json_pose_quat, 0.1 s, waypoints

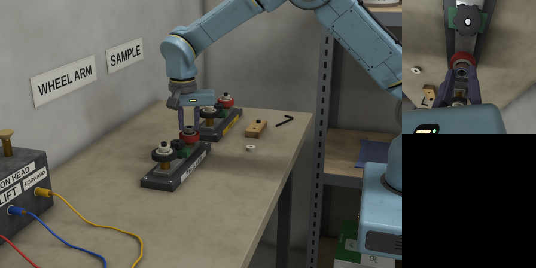R 618 91 934, 1 0 -100, 94 35 1, 26. Camera 190 1119 1337, 33 -87 -36, -94 -34 -3
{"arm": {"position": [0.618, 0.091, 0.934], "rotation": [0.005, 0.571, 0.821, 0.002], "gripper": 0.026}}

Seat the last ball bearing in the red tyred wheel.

{"arm": {"position": [0.618, 0.091, 0.932], "rotation": [0.003, 0.571, 0.821, 0.001], "gripper": 0.000}}
